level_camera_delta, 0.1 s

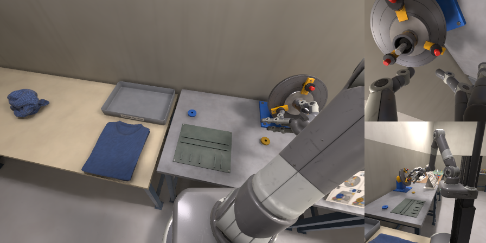R 495 574 490, 3 35 94, -75 63 -21, 51, tips 0 -38 176, 30 123 158, 0 36 178, -30 123 158. Base. Head 0 54. Camera 1694, 0 81 59, 100 0 0

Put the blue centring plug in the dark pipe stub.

R452508517483488481501t500500500i500501499m500500500r500501499 B500500500
